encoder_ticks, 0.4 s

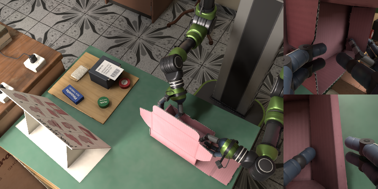R joints -8 -10 113 39 -71 83, 513 -100 837, 54 3 -84, 1 -100 -2, 40, tips 0 -30 146, 12 27 147, -12 27 146. L joints 13 15 75 93 -103 89, 544 105 881, 2 -79 -61, -1 -61 79, 13, tips 0 16 145, 12 -14 147, -12 -14 147. Torso joints 610. Base. Camera 1061 255 1989, -41 -37 -83, -63 78 -4
1957,1939,3339,2496,1244,2997,40,0,-30,146,12,27,147,-12,27,146,2193,2216,2899,3102,881,3060,13,0,16,145,12,-14,147,-12,-14,147,610,0,0,2048

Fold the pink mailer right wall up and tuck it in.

1950,1942,3334,2477,1248,3005,40,0,-29,146,12,28,147,-12,28,147,2191,2217,2876,3102,881,3043,34,0,16,145,12,-36,151,-12,-34,151,609,0,0,2048
